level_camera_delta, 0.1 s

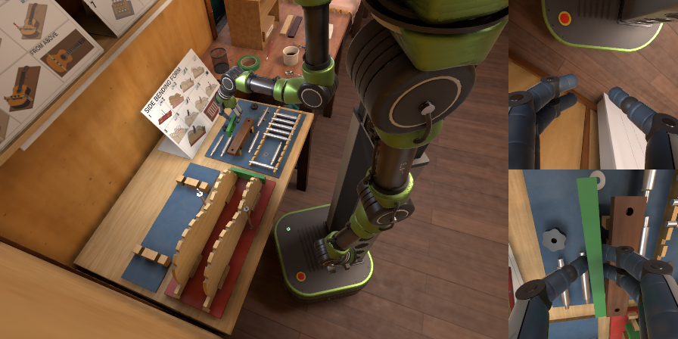R -191 943 910, 12 99 -3, 95 -12 -30, 8, tips 0 -12 145, 12 13 146, -12 14 146. L 212 1185 323, 0 100 0, 98 0 18, 34, tips 0 26 146, 12 -25 147, -12 -25 147. Base. Camera 1846, -8 83 56, 99 10 0

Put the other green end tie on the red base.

R498483427499479500492t500519490i500482493m500484493 L500500500500500500501t500500500i500500500m500500500 B500500500
